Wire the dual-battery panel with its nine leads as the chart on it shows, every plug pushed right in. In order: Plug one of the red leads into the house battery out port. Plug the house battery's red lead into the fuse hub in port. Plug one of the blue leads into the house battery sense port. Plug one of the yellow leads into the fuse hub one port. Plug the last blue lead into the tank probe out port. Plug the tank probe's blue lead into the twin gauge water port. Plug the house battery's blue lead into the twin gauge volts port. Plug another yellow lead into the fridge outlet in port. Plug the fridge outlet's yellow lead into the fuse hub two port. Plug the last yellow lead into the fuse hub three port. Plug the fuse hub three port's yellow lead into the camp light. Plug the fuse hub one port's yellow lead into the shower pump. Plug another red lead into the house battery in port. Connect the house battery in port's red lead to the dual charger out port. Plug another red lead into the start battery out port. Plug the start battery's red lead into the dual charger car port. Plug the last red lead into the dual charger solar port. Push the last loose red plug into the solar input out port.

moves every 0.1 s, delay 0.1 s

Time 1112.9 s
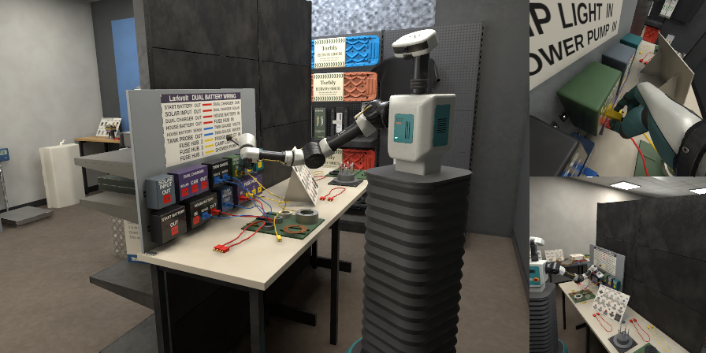C513 R471601723463590521539494592008t514530624i516562625m507545562r490543556l478542551e558575687

Rt501496500i500505500m500499505r500499503l501498506
R502498499i500502500m500498507r500499506l500500504
Rm500500506l500499503
Rr500499505l500500502
Rm500500502r500500502
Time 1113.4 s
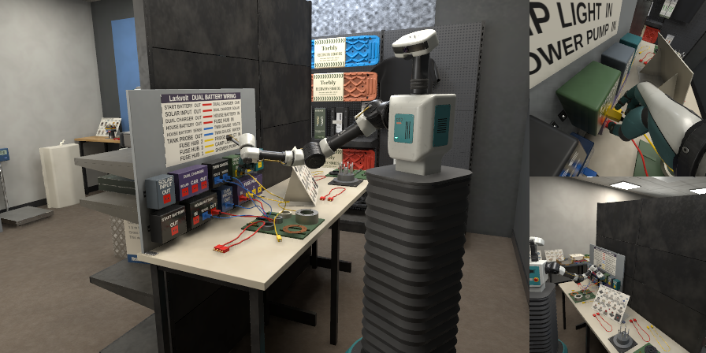C513 R471601723463590521539494592016t515525624i515568625m507544571r490541563l478540557e559575687

R504497498m500500502r500500502l500500502
R508495496
R514490493m500500502
R518483491
R515480486501495501500
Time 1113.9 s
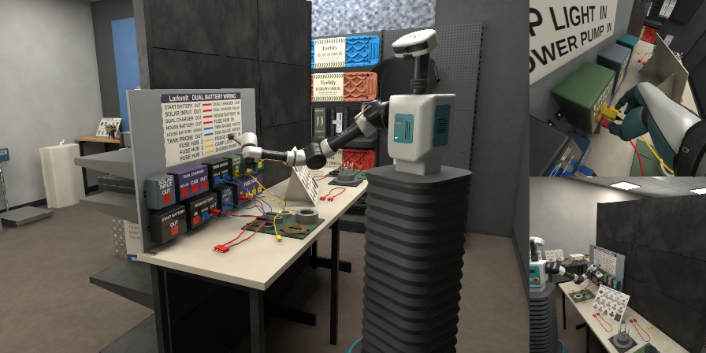C513 R474599721463590522539494592016t515525624i515568625m507544574r490540566l478540559e560576688

R505482480504487504500
R497484468505478507500
R494483454505473508500
R497483443503471508500
R502485437501469506500
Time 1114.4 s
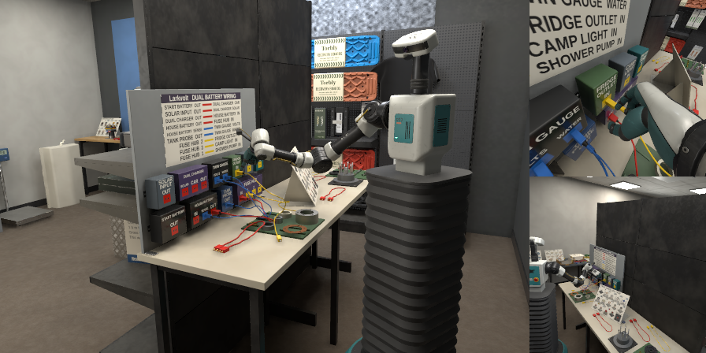C513 R475591706450585514511491599016t515525624i515568625m507544574r490540566l478540559e567582694

R509490435499469503500
R516496436498469500500
R520500441498471498500
R522501448498473497500
R520500459499478498500
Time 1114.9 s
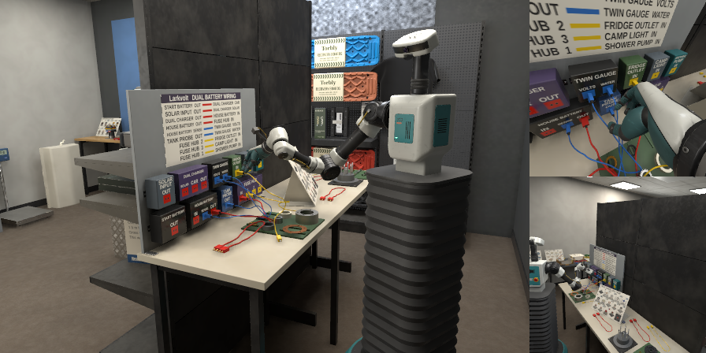C513 R481588675447584486462492592016t515525624i515568625m507544574r490540566l478540559e576591692

R516499470499484498500
R510499481499490499500
R505498491
hold
hold
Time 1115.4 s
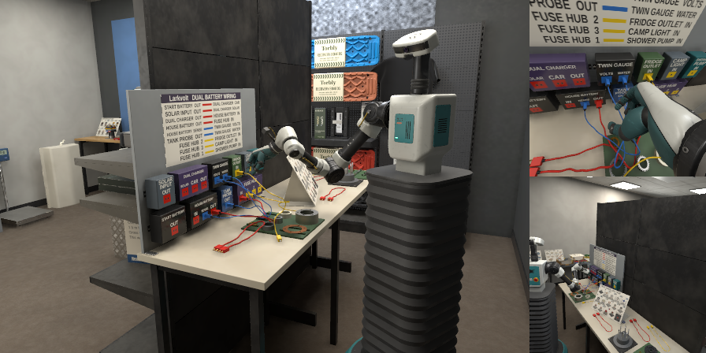C513 R487588664453585475444494583016t515525624i515568625m507544574r490540566l478540559e580594691

hold
hold
R501499499
R500499499
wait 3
B499500500
B495497500
